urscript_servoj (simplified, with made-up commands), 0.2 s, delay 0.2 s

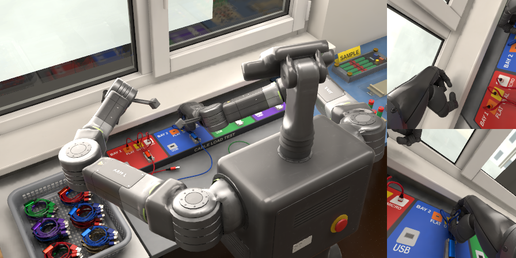R joints 81 27 -105 89 16 -61 105, 618 -89 38, 32 7 -95, 94 -14 31, 0, tips 16 46 101, 18 60 111, 7 45 62, -10 43 56, -22 42 51. L joints 85 25 -87 70 51 -52 22, 687 122 120, 20 23 -95, -87 49 -6, 5, tips 17 -32 106, 18 -61 108, 7 -43 74, -10 -40 66, -21 -39 59. Torso joints 243. Base. Camera -482 551 1160, 64 -39 -67, -52 -85 0
right: servoj([1.4190, 0.4657, -1.8398, 1.5621, 0.2798, -1.0664, 1.8279])
right: rq_move(255)
right: set_thumb([0.016, 0.046, 0.101])
right: set_index([0.018, 0.060, 0.111])
right: set_middle([0.007, 0.045, 0.062])
right: set_ring([-0.010, 0.043, 0.056])
right: set_little([-0.022, 0.042, 0.051])
left: servoj([1.4840, 0.4309, -1.5163, 1.2233, 0.8868, -0.9159, 0.3902])
left: rq_move(241)
left: set_thumb([0.017, -0.032, 0.106])
left: set_index([0.018, -0.061, 0.108])
left: set_middle([0.007, -0.043, 0.074])
left: set_ring([-0.010, -0.040, 0.066])
left: set_little([-0.021, -0.039, 0.059])
set_torso([0.243])
set_base([0.000, 0.000, 0.0000])

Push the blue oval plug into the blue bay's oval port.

right: servoj([1.4199, 0.4660, -1.8364, 1.5584, 0.2917, -1.0601, 1.8219])
right: set_thumb([0.019, 0.054, 0.097])
right: set_index([0.023, 0.035, 0.095])
right: set_middle([0.007, 0.046, 0.063])
left: servoj([1.4836, 0.4318, -1.5166, 1.2256, 0.8859, -0.9166, 0.3917])
left: rq_move(242)
left: set_thumb([0.018, -0.032, 0.106])
left: set_middle([0.007, -0.044, 0.074])
set_base([0.000, 0.000, 0.0002])
